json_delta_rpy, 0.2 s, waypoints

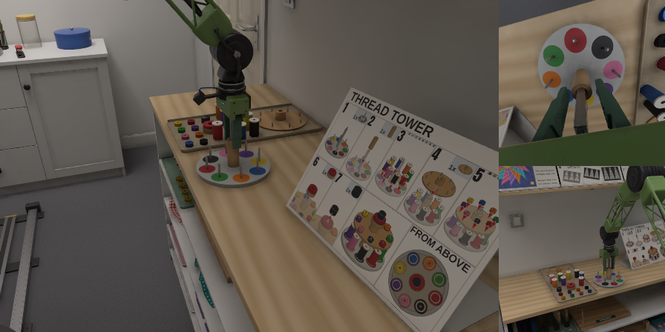R 875 -73 897, 0 0 -100, 0 100 0, 46. Base. Camera 535 -995 1369, 34 81 -48, 92 -39 0

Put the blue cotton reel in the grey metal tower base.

{"arm": {"position": {"x": 0.0, "y": 0.0, "z": 2.0}, "rotation": {"roll": 0.0, "pitch": -0.1, "yaw": 0.0}}, "base": {"forward": 0.0, "left": -0.2, "turn_left": 0.0}}
